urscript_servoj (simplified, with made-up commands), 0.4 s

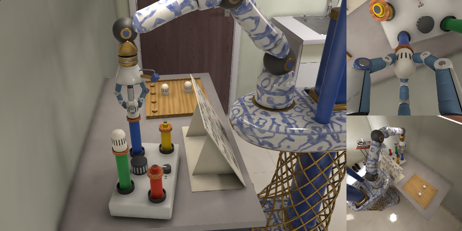R joints -22 36 -13 76 9 68 -26, 587 127 1052, 1 1 -100, 84 55 2, 32, tips 0 -24 145, 21 12 146, -21 12 145. Torso joints 577. Base. Camera 494 1039 1552, -4 -86 -51, -100 6 -3
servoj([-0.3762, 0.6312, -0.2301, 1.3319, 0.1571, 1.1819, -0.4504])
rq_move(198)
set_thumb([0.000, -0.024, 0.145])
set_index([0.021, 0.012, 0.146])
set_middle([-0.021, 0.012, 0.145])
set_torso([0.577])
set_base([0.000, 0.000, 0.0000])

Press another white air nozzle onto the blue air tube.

servoj([-0.3719, 0.6577, -0.2250, 1.3441, 0.1606, 1.1480, -0.4536])
rq_move(225)
set_thumb([0.000, 0.005, 0.129])
set_index([-0.015, -0.009, 0.119])
set_middle([0.013, -0.007, 0.120])
set_torso([0.576])
